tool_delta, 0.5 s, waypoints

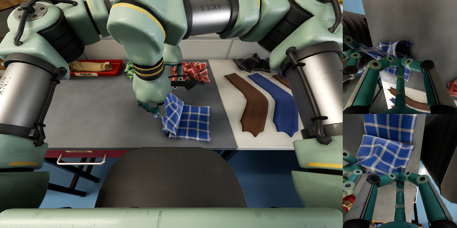R -42 301 251, 2 99 12, -53 11 -84, 0, tips 0 -9 143, 4 0 141, -5 4 143. L -14 308 360, -3 95 -30, -49 25 84, 1, tips 0 11 144, 7 -2 141, -8 -2 142. Base. Head 0 52. Camera 1207, 0 79 62, 100 0 0

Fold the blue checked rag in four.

R493504498500500500521t500520487i477489481m525485478 L505504498500500500514t500480486i476512482m524512480 B500500500
